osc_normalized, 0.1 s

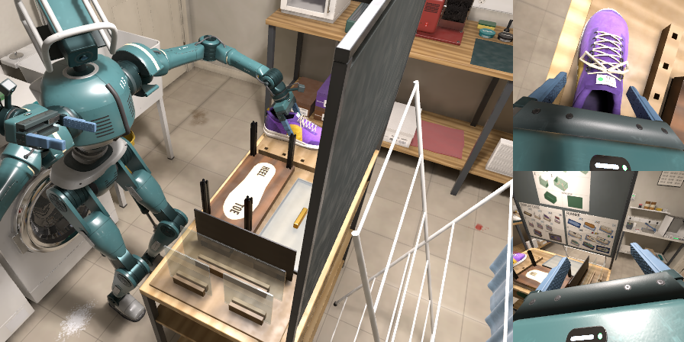R 331 -297 493, 96 27 -8, 28 -90 34, 110. L 542 497 75, 49 4 -87, 10 -99 1, 110. Base. Camera 961 -726 1028, -31 66 -69, 89 45 2

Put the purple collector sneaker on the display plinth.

[0.000, 0.000, 0.000, 0.000, 0.000, 0.000, -1.00, 0.000, 0.000, 0.000, 0.000, 0.000, 0.000, -0.27, 0.000, 0.000, 0.000]
